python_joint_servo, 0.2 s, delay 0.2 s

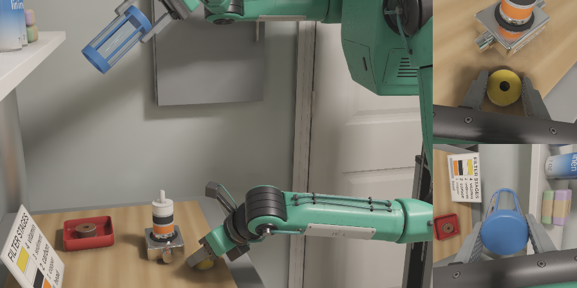R joints 90 -9 -74 80 -136 79 -31, 631 271 1350, 68 37 -64, 56 31 77, 56. L joints -10 12 10 106 47 -64 131, 512 284 881, 58 -45 -68, -61 -79 0, 45. Torso joints 822. Camera 470 1197 1387, 1 -96 -28, -100 -1 -1
right.servo_j([1.565, -0.164, -1.294, 1.403, -2.382, 1.372, -0.546])
right.gripper.move(0.056)
left.servo_j([-0.175, 0.203, 0.166, 1.853, 0.822, -1.116, 2.285])
left.gripper.move(0.045)
torso.move(0.822)

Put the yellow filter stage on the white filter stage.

right.servo_j([1.565, -0.164, -1.294, 1.404, -2.383, 1.372, -0.545])
right.gripper.move(0.046)
left.servo_j([-0.168, 0.209, 0.172, 1.898, 0.813, -1.157, 2.324])
left.gripper.move(0.040)
